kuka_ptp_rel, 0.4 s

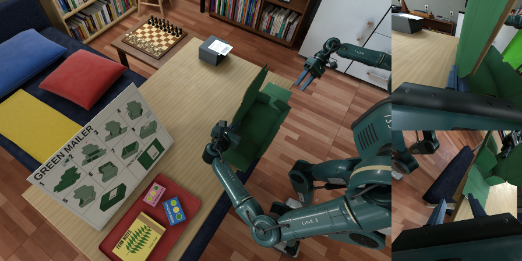R joints -10 58 4 102 -74 75 -144, 370 -310 849, 14 75 -65, 49 52 70, 52. L joints 38 33 -46 76 -57 61 -87, 504 61 872, 3 -97 -25, -100 -2 -3, 3. Torso joints 383. Base. Camera 322 618 1704, 30 -44 -85, -82 -57 0

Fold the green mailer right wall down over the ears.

R: PTP_REL {A1 2.42, A2 -4.89, A3 -6.24, A4 -7.06, A5 -3.64, A6 -1.69, A7 -7.03}
L: GRIP(0.4)
